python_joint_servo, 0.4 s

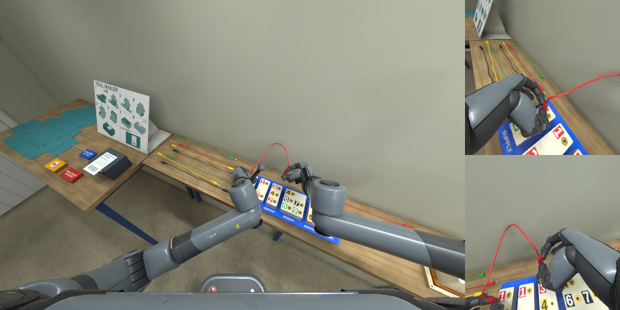R joints 5 81 -49 138 -5 -57 156, 483 -208 125, 47 54 -69, 64 -75 -15, 0, tips 17 34 108, 25 55 109, 6 45 63, -14 43 56. L joints 16 13 -60 106 -23 -79 132, 504 -79 77, 40 -59 -70, -70 -69 18, 0, tips 17 -34 109, 25 -54 109, 6 -45 63, -14 -43 56. Torso joints 721. Base. Head 0 48. Camera 129 0 625, 67 0 -74, 0 -100 0
right.servo_j([0.093, 1.415, -0.848, 2.415, -0.080, -0.994, 2.719])
right.gripper.move(0.000)
right.move_thumb(0.017, 0.034, 0.108)
right.move_index(0.025, 0.055, 0.109)
right.move_middle(0.006, 0.045, 0.063)
right.move_ring(-0.014, 0.043, 0.056)
left.servo_j([0.275, 0.218, -1.051, 1.843, -0.399, -1.378, 2.305])
left.gripper.move(0.000)
left.move_thumb(0.017, -0.034, 0.109)
left.move_index(0.025, -0.054, 0.109)
left.move_middle(0.006, -0.045, 0.063)
left.move_ring(-0.014, -0.043, 0.056)
torso.move(0.721)
base.move(0.000, 0.000, 0.000)
head.move(-0.001, 0.836)

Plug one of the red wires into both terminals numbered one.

right.servo_j([0.094, 1.413, -0.849, 2.414, -0.080, -0.995, 2.718])
right.move_thumb(0.020, 0.048, 0.101)
right.move_index(0.024, 0.043, 0.101)
right.move_ring(-0.013, 0.043, 0.056)
left.servo_j([0.308, 0.208, -1.063, 1.808, -0.385, -1.377, 2.328])
left.move_thumb(0.021, -0.047, 0.102)
left.move_index(0.024, -0.041, 0.100)
